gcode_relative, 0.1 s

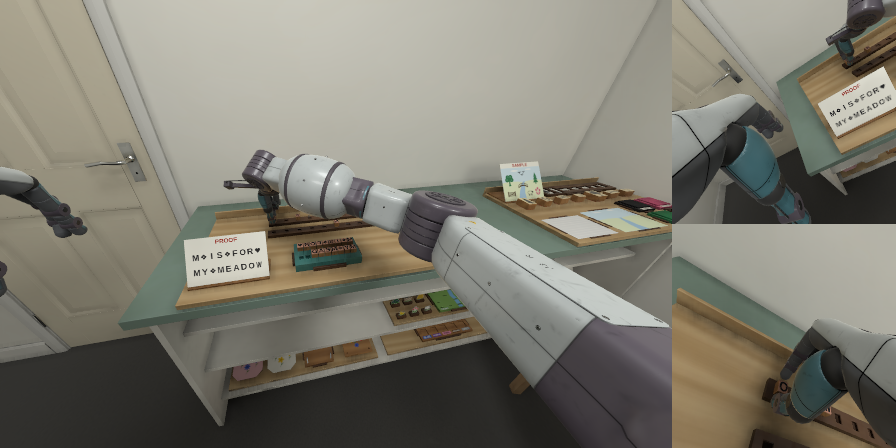R 1016 6 854, 9 -2 -100, 98 -16 9, 13, tips 22 35 153, 23 82 155, 9 54 92. L 637 333 1045, 0 0 -100, -100 0 0, 119, tips 22 14 152, 30 -130 154, 6 -130 154. Base. Head -16 31. Camera 264 -24 1253, 82 -23 -52, -27 -96 0

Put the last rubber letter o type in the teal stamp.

T1 G91 G1 X0.0 Y0.0 Z0.0 A0.0 B0.0 C0.0 S9.5
T1 M100 (thumb) -0.2 2.5 0.0
T1 M100 (index) 0.6 -3.4 -0.5
